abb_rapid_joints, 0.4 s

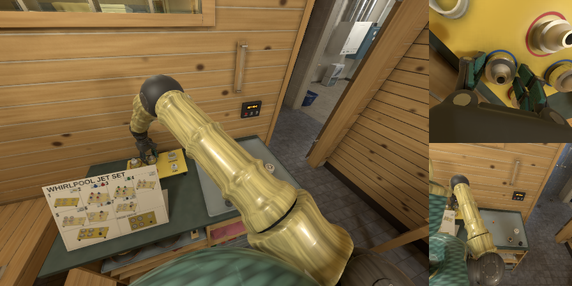R joints 113 -19 11 62 -3 -49 168, 888 117 79, 0 1 -100, -59 81 1, 67. Torso joints 715. Base. Head -22 40. Camera 129 -31 753, 71 -28 -64, -37 -93 0
MoveAbsJ [112.6,-19.4,10.8,62.1,-3.1,-49.2,167.8], vmax, fine, tool0;
g_MoveTo 66.8;
Set_torso [714.8];
Set_base [0.0,0.0,0.0];
Set_head [-21.7,40.0];

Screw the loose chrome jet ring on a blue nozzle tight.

MoveAbsJ [112.5,-19.0,11.4,62.1,-4.1,-49.4,164.8], vmax, fine, tool0;
Set_base [0.0,0.1,0.0];
Set_head [-21.6,40.0];
